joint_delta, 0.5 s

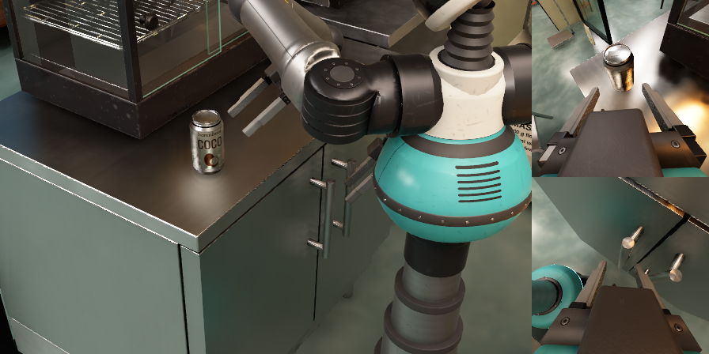R joints 61 32 -103 88 79 -26 -23, 399 21 765, 14 59 -80, 97 -24 0, 51. L joints 103 18 -134 86 92 -104 159, 401 262 968, -19 78 -59, 98 19 -6, 80. Torso joints 272. Camera -866 448 1731, 80 -15 -58, -18 -98 0

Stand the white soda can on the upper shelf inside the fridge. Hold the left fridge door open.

R500500500501499499502500 L460466494434507484543500
